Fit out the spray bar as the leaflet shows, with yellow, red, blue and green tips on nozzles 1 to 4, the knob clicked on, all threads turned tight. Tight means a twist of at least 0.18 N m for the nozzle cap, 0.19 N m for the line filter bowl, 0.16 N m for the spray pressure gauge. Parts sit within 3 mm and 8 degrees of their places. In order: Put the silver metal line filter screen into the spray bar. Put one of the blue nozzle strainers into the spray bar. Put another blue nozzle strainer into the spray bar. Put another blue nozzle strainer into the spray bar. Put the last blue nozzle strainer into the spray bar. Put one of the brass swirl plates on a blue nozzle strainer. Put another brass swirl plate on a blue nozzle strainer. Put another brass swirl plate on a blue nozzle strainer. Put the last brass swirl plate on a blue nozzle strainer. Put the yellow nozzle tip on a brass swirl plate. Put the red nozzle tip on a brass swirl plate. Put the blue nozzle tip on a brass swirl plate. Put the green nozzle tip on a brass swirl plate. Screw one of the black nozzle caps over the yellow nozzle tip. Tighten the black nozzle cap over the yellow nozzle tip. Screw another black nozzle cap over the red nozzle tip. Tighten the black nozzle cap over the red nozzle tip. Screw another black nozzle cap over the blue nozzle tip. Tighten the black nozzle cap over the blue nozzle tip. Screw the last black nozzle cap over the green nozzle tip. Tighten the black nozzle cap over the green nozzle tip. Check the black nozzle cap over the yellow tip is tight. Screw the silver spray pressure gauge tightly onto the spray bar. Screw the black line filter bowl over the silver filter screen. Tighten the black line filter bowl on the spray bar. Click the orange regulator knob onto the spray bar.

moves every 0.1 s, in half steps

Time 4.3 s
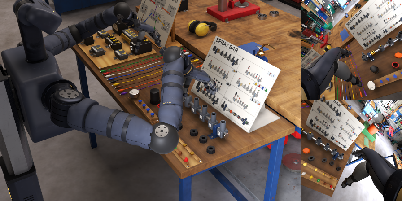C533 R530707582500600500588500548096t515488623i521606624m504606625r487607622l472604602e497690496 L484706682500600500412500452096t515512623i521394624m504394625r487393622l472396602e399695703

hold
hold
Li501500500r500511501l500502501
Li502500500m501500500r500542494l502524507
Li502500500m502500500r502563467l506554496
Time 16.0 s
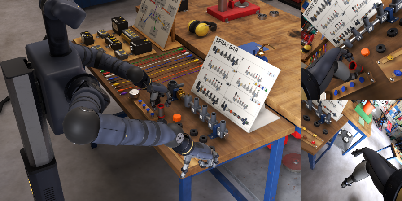C533 R525737512500600500589500545096t515488623i524605624m506606625r490540566l478539559e446650461 L497763646503600501411503455046t515484624i524423625m506423625r490460566l478461560e423726698

L500500500499500502500t500495500i500505500m500505500
Li500505500m500505500
Lt500496500i500504500m500505500
Lt500497500i500504500m500505500
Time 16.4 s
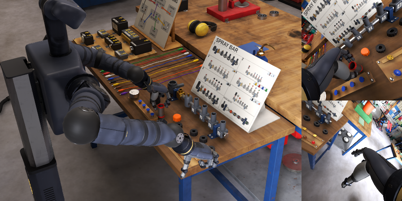C533 R525737512500600500589500545096t515488623i524605624m506606625r490540566l478539559e446650461 L497763646502600501411502455034t515479624i524429625m506429625r490460566l478461560e423726698

Lt500497500i500504500m500505500
Lt500497500i500504500m500505500
Lt500496500i500504500m500505500
Li500504500m500505500
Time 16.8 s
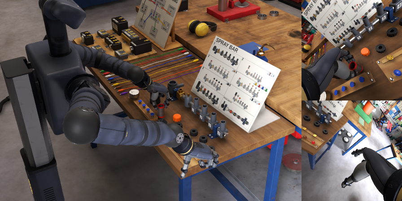C533 R525737512500600500589500545096t515488623i524605624m506606625r490540566l478539559e446650461 L497763646502600501411502455026t515476624i524434625m506435626r490460566l478461560e423726698

Lt500501500i500505500m500499500
Lt500498500i500501500m500502499
Lt500492498i499501499m500504498r500500498l501500498
Lr500500497
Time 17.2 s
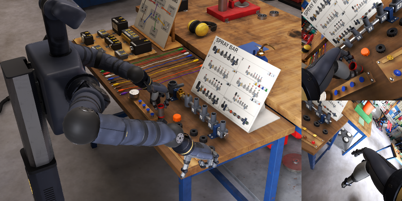C533 R525737512500600500589500545096t515488623i524605624m506606625r490540566l478539559e446650461 L497763646502600501411502455025t515476624i524435625m506436625r490460566l479461560e423726698

Li499502499r500500497l501500497
Lt500494499i500503499r500500497
Lm500504499r500500497l500500498
Lt500493499r500500497l500500498
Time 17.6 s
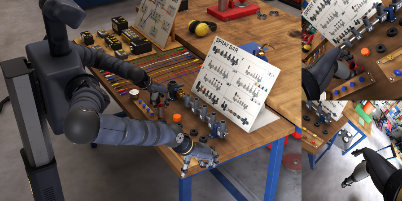C533 R525737512500600500589500545096t515488623i524605624m506606625r490540566l478539559e446650461 L497763646502600501411502455024t515475624i524435625m506436625r490460562l479460556e423726698

L499496502
L501478504500506500500r500499498l500499498
L504458514500510500500
L514446541500514500500
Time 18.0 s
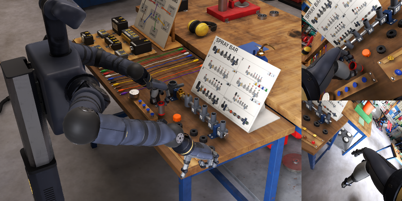C533 R525737512500600500589500545096t515488623i524605624m506606625r490540566l478539559e446650461 L497760647502600501409502458024t515475624i524435625m506436626r490460560l479460554e423724700

L522442567500514500500i499503500r500499499l500500499
L529448588500514500500
L533456596500514500500
L533464600500514500500m500505498e464454536
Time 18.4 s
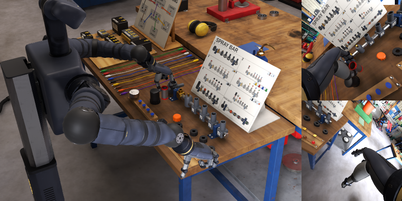C533 R525737512500600500589500545096t515488623i524605624m506606625r490540566l478539559e446650461 L503747665502600501405502469024t515475624i524435626m506436626r490459559l478460553e417714708

L533470602500514500500t501492498r499499499l500499499
L534476603499514497500t501491498i500504499
L534484598499512497500m500505498r500499498l500499499
L527498577500508500500t500491498
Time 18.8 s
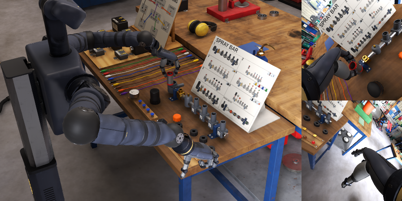C533 R525737512500600500589500545096t515488623i524605624m506606625r490540566l478539559e446650461 L510742687502600500402502478024t516474624i524435625m506436625r490458557l478458552e411707713

L518510553l500500499
L508508526
L502504507
hold
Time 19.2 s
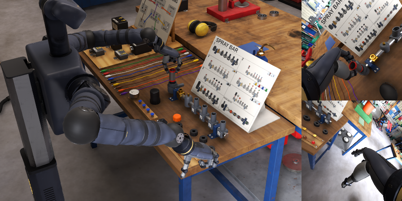C533 R525737512500600500589500545096t515488623i524605624m506606625r490540566l478539559e446650461 L512744694502600500402502480024t515474624i524435625m506436625r490457556l478458551e411707713

hold
hold
L500508500
L500516500499500497500
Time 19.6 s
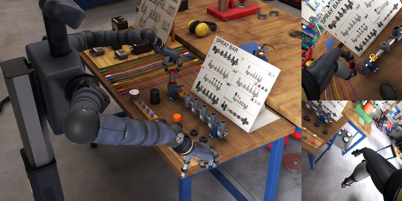C533 R525737512500600500589500545096t515488623i524605624m506606625r490540566l478539559e446650461 L512745694502600500402502480024t515474624i524435625m506436625r490457556l478458551e411707713

L500520500
L499520502498500499500
L500520500
L500518500t500493499i499503499m500504499
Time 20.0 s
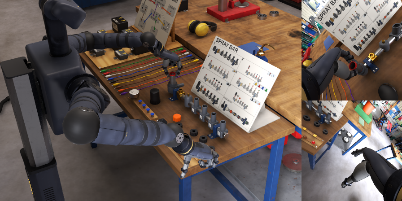C533 R525737512500600500589500545096t515488623i524605624m506606625r490540566l478539559e446650461 L512749694503600499402503480024t515474624i524435625m506436625r490457556l478459551e410709712

Lt500498500i500501500m500501500
Lt500501500i500499500m500499500
Lt500502500i500498500m500498500
Lt500503500i500496500m500497500
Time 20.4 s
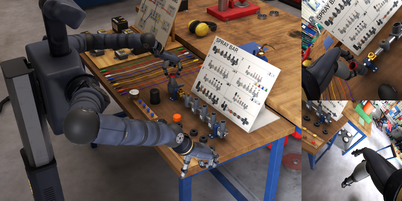C533 R525737512500600500589500545096t515488623i524605624m506606625r490540566l478539559e446650461 L512750694503600499402503480028t515477624i524434625m506434626r490457556l478459551e410709712

L500502500t500504500i500495500m500496500
Li500494500m500493500r500501502l501502502
Lt500501500r500502506l501502503
Lr500500505l501501505
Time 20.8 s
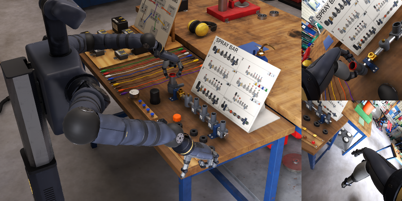C533 R525737512500600500589500545096t515488623i524605624m506606625r490540566l478539559e446650461 L512750694503600499402503480037t515480624i524427626m507427626r490459560l478460554e410710712

Lr500501503
Lr500500502l500500502
Lr500500502l500500502
Lr500500502
Lr500500502l500500502
hold
L500496500500498500500t500495500i500505500m500505500r500501502l500501501
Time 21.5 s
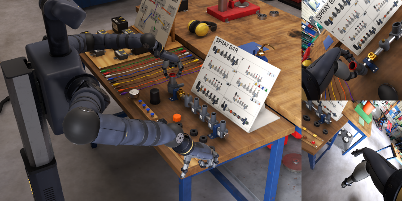C533 R525737512500600500589500545096t515488623i524605624m506606625r490540566l478539559e446650461 L512750694503600499402503480038t515479624i524427626m507427626r490459565l478460559e410710712

L498480499500494500500m500506500
L498462495500492500500t500495500i500505500m500505500
L491462482500490500500t500496499i499502499m500502499l501500500
L481474464500490500500t500499500i500501500m500501500
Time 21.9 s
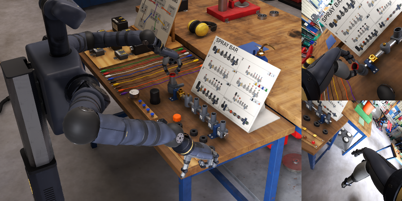C533 R525737512500600500589500545096t515488623i524605624m506606625r490540566l478539559e446650461 L512744692503600499403503474026t515474624i524433625m506433625r490460566l478461559e411708713

L470492441501490503500e502498501
L461508421501490503500
L457518411500490500500
L455526410500490500500
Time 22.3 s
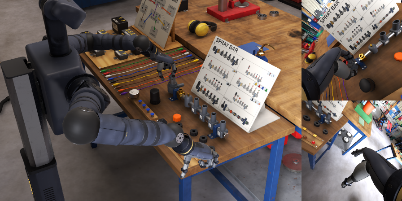C533 R525737512500600500589500545096t515488623i524605624m506606625r490540566l478539559e446650461 L504745676503600500406503467026t515474624i524433626m506433626r490460566l479461559e411710712

L456530413501490503500
L458534414501490503500
L458536414499490502500
L459538416499490502500e528538467
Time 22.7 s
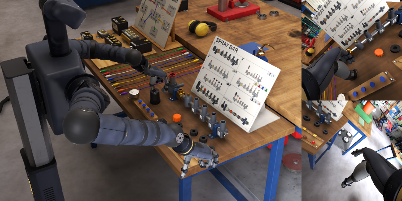C533 R525737512500600500589500545096t515488623i524605624m506606625r490540566l478539559e446650461 L495752658502600500408502460026t515474624i524433626m506433626r490460566l479461559e416718706

L460542419500490500500e530540462
L462544426502492501500
L471542443
L483534464499498502500
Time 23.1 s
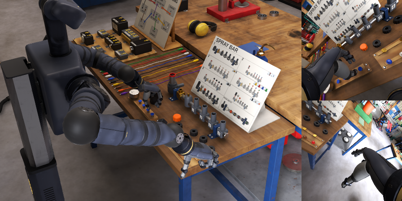C533 R525737512500600500589500545096t515488623i524605624m506606625r490540566l478539559e446650461 L487761642502600501411502455026t515474624i524433626m506433626r490460566l479461559e421727698

L491520482
hold
hold
hold
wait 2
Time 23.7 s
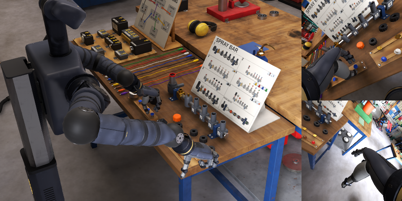C533 R525737512500600500589500545096t515488623i524605624m506606625r490540566l478539559e446650461 L486763640501600501411502454026t515474624i524433626m506433626r490460566l479461559e421729697

L499512502
L499524504
L499528502
L501524503
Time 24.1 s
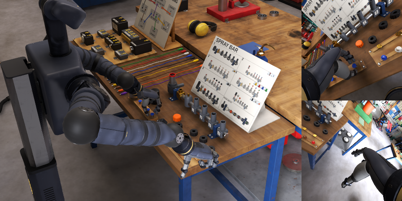C533 R525737512500600500589500545096t515488623i524605624m506606625r490540566l478539559e446650461 L486767640501600501411501454026t515474624i524433626m506433626r490460566l479461559e420730697

L500516500
hold
hold
Lt500496500i500505500m500505500
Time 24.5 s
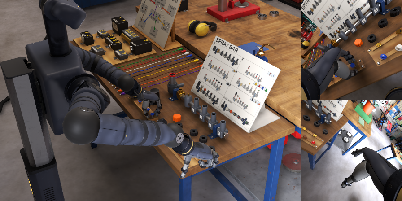C533 R525737512500600500589500545096t515488623i524605624m506606625r490540566l478539559e446650461 L486769640501600501411502454026t515474624i524433626m506433626r490460566l479461559e419731696

Lt500495500i500506500m500506500
Lt500495500i499506500m500506500
Lt500496500i499506500m500506500
Lt500496500i500506500m500506500
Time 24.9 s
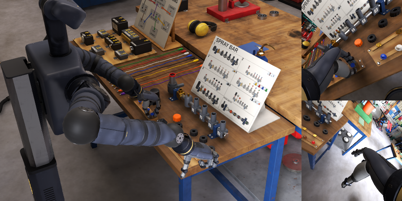C533 R525737512500600500589500545096t515488623i524605624m506606625r490540566l478539559e446650461 L486769640501600501411502454012t515468625i523441626m507441626r490460566l479461559e419731696

Lt500495500i500506500m500506500
Lt499495500i500506500m500506500
Lt500498499i500502499m500502499
Lt500493497i499503498m499503497r500499498l500500499
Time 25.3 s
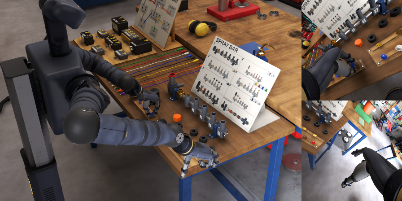C533 R525737512500600500589500545096t515488623i524605624m506606625r490540566l478539559e446650461 L486769640501600501411502454006t515466625i524445626m507445626r490460566l479461559e419731696

Lr500500497l500500497
Lt500493498i499504499m500504498
Lm500504499r500500497l501500497
Lr500500497l500499498
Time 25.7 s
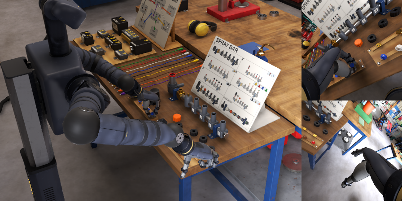C533 R525737512500600500589500545096t515488623i524605624m506606625r490540566l478539559e446650461 L486769640501600501411502454004t515465624i524445626m506445625r491460562l479461556e419731696

hold
Lr499499498l500499499
L500496500
L500480500
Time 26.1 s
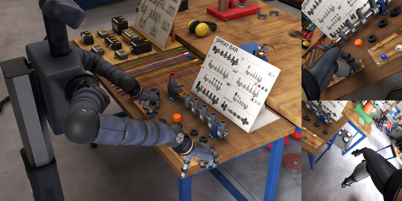C533 R525737512500600500589500545096t515488623i524605624m506606625r490540566l478539559e446650461 L486769640501600501411502454004t515465624i524446626m506445626r490459560l479460554e419731696

L503462499501502498500e515484505
L513458492501508498500
L529464483500514500500
L555468470499516502500
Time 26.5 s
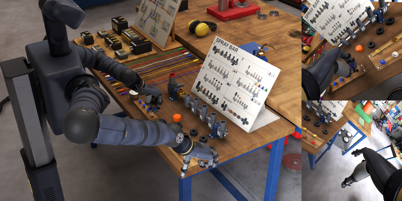C533 R525737512500600500589500545096t515488623i524605624m506606625r490540566l478539559e446650461 L490760638502600501408502461004t515465624i524446626m506445626r490459560l479460554e424728697

L575468460500518500500
L586470453500518500500
R500500500 L589472450500518500500e569474458
L589474450498518499500e568470456
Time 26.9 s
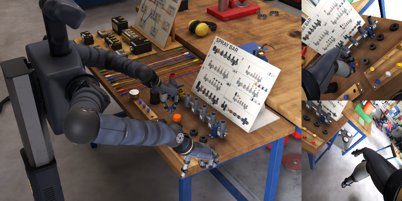C533 R525737512500600500589500545096t515488623i524605624m506606625r490540566l478539559e446650461 L509754628501600501404501473004t515465624i524446626m506445626r490459560l479460554e438723688

L589474450499518497500
L589476450501518498500
L591478451501518498500
L591480451498518499500
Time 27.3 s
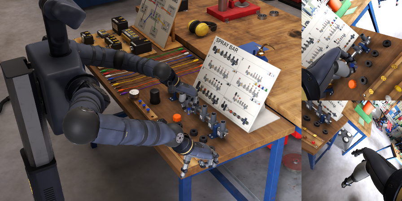C533 R525737512500600500589500545096t515488623i524605624m506606625r490540566l478539559e446650461 L529749617501600501401501487004t515465624i524446626m506445626r490459560l479460554e452718677

L591482451498518499500
L591484451499516497500e547460436
L589486450499516497500e549440437
L588490452501518498500e548424434
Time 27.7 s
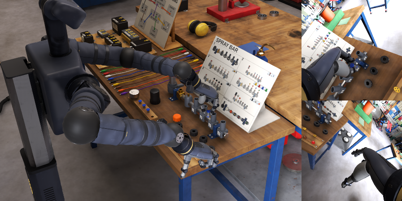C533 R525737512500600500589500545096t515488623i524605624m506606625r490540566l478539559e446650461 L548746606501600500400501499004t515465624i524446626m506445626r490459560l479460554e463708663

L583494456501516498500e539428429
L562502468499510497500e525448441
L536510481e512472460
L516510495e505490480
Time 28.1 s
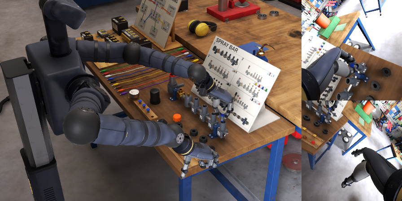C533 R525737511500600500589500545096t515488623i524605624m506606625r490540566l478539559e446650461 L560747600501600500400501506004t515465624i524446626m506445626r490459560l479460554e469696650

hold
hold
L499500502501500498500
L500500500
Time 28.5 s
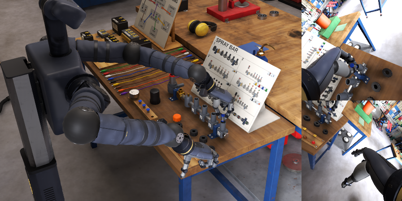C533 R525737512500600500589500545096t515488623i524605624m506606625r490540566l478539559e446650461 L560747600502600500400502506004t515465624i524446626m506445626r490459560l479460554e469696649

hold
hold
L502508501
L504516501
L504520501
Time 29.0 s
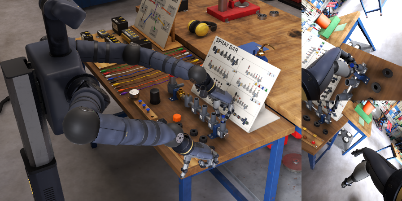C533 R525737512500600500589500545096t515488623i524605624m506606625r490540566l478539559e446650461 L560749600502600500400502506004t515465624i524446626m506445626r490459560l479460554e469697649

L502518501t501496499m500503499r500499499l500500499
L500512500t500499500i500501500m500501500r500500499l500500499
Lt500501500i500499500m500499500r500501500l500500501
Lt500502500i500497500m500497500r500500501l500500501
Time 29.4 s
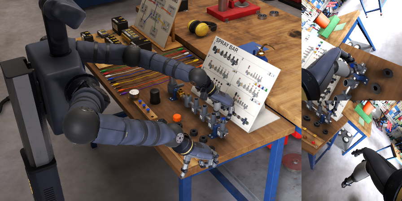C533 R525737512500600500589500545096t515488623i524605624m506606625r490540566l478539559e446650461 L561751600502600500400502506006t515466624i524446626m506445626r490459559l478460554e469698648

Lt500503500i500496500m500496500
Lt500504500i500495500m500495501
Lt500505500i500492500m500489501r500500502l501500502
Lt500504500m500489501r500501503
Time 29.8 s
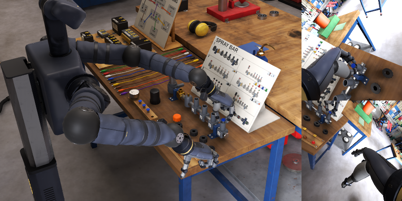C533 R525737512500600500589500545096t515488623i524605624m506606625r490540566l478539559e446650461 L561751600502600500400502506016t515470624i524439626m506440625r490459561l478460555e469698648

Lt500501500r500501504l500500502
Lt500499500i500499500m500499500l500500502
Lm500502500r500500502
Lr500500502
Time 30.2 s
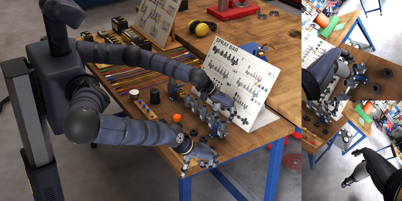C533 R525737512500600500589500545096t515488623i524605624m506606625r490540566l478539559e446650461 L561752600502600500400502506021t515471624i524436626m506434626r490460565l478460558e469698648

Ll500500501
hold
Ll500501501
L499496502500498500500t500502500i500498500m500498500
L494484504500492500500l501501501
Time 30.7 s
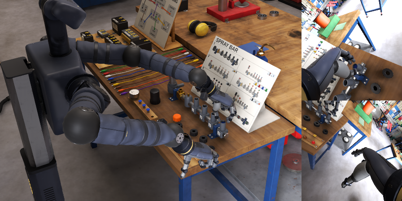C533 R525737512500600500589500545096t515488623i524605624m506606625r490540566l478539559e446650461 L561751600502600500400502505023t515472624i524435626m506434626r490460566l478461559e469698648

L483474511500488500500
L459474526500484500500
L436480539500484500500
L420488553500484500500e474498595
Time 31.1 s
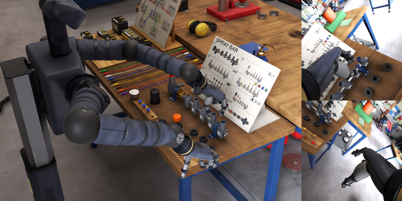C533 R525737512500600500589500545096t515488623i524605624m506606625r490540566l478539559e446650461 L551746606503600500400503493025t515473624i524434626m506433626r490460566l479461560e467697659

L413496557499484502500e468498593
L408504557499484502500e461506588
L409508555501486503500e458508581
L409510555501486503500e456508572
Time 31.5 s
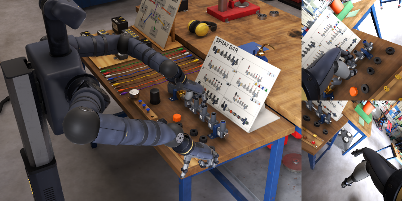C533 R525737512500600500589500545096t515488623i524605624m506606625r490540566l478539559e446650461 L534746617503600500401503483025t515473624i524434626m506433626r490460566l479461560e459698678

L409514555501484503500e453508569
L408518557499484502500
L410518558499484502500
L411520556501484503500
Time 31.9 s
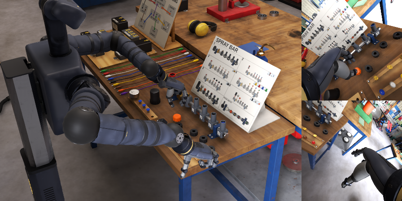C533 R525737512500600500589500545096t515488623i524605624m506606625r490540566l478539559e446650461 L512750631503600500405503470025t515473624i524434626m506433626r490460566l479461560e447701692

L412522554501484503500
L412526554499484502500e438510551
L412528554499486502500
L414532553501486503500
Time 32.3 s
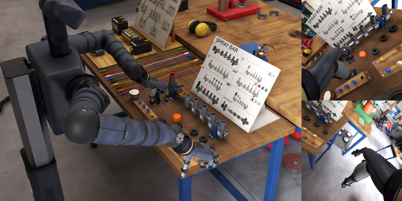C533 R525737512500600500589500545096t515488623i524605624m506606625r490540566l478539559e446650461 L493755642503600500409503459025t515473624i524434626m506433626r490460566l479461560e434703703

L421538551501486503500
L441540537499490502500
L462536523
L482522511e483500507
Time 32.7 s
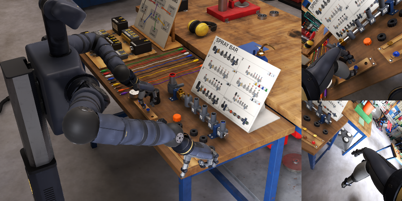C533 R525737512500600500589500545096t515488623i524605624m506606625r490540566l478539559e446650461 L481763649502600500411502454025t515473624i524434626m506433626r490460566l479461560e421707709

Le497496501
hold
hold
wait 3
L502500501
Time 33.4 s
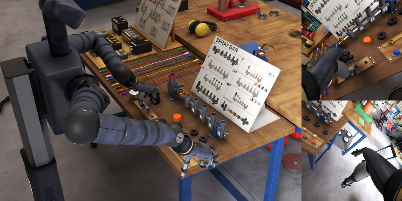C533 R525737512500600500589500545096t515488623i524605624m506606625r490540566l478539559e446650461 L481763649502600501411502454025t515473624i524434626m506433626r490460566l479461560e421707709

hold
hold
hold
L499512502
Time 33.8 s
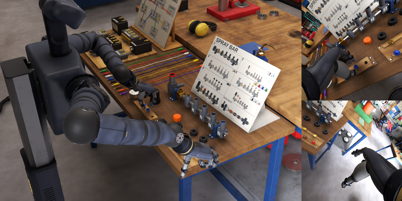C533 R525737512500600500589500545096t515488623i524605624m506606625r490540566l478539559e446650461 L481763649502600501411502454025t515473624i524434626m506433626r490460566l479461560e421707709

L499524502
L500528500
L500526500
L500516500
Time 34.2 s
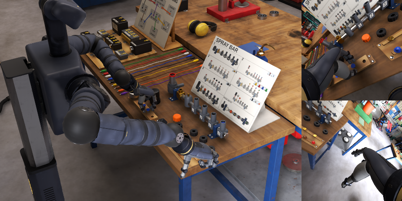C533 R525737512500600500589500545096t515488623i524605624m506606625r490540566l478539559e446650461 L481769650502600501411502454025t515473624i524434626m506433626r490460566l479461560e420710709

hold
hold
Lt500495500i500505500m500505500
Li500506500m500506500
Lt500495500i500506500m500506500
